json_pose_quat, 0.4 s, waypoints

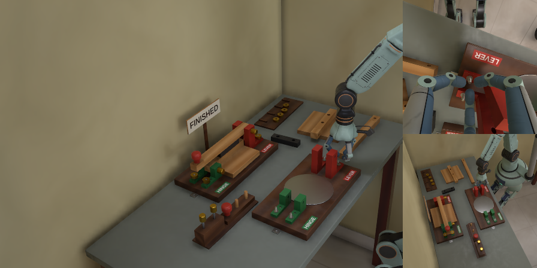R 310 29 78, -1 0 -100, 49 87 0, 18, tips 0 -17 132, 15 8 133, -15 8 133. Base. Camera 154 1586 1150, 35 -78 -52, -93 -36 -9
{"arm": {"position": [0.310, 0.029, 0.078], "rotation": [0.003, -0.253, -0.967, -0.001], "gripper": 0.018, "thumb": [0.000, -0.017, 0.132], "index": [0.015, 0.008, 0.133], "middle": [-0.015, 0.008, 0.133]}, "base": [0.000, 0.000, 0.000]}

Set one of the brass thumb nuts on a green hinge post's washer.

{"arm": {"position": [0.271, 0.026, 0.141], "rotation": [0.002, -0.253, -0.967, -0.001]}}
